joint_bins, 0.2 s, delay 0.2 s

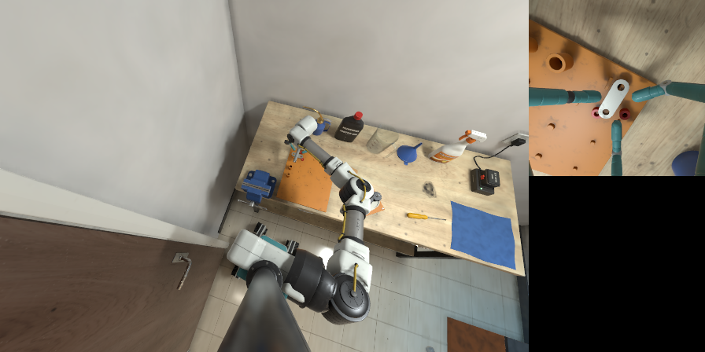R joints 69 2 -87 70 69 -85 62, 603 108 14, -1 0 -100, 99 12 -1, 47, tips 0 -30 167, 26 15 167, -26 15 168. Torso joints 497. Base. Camera 28 23 1096, 32 17 -93, 46 -89 0

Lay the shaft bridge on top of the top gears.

128 128 128 128 128 128 128 48 128 131 128 126 127 128 131 126 128 128 128 128 128
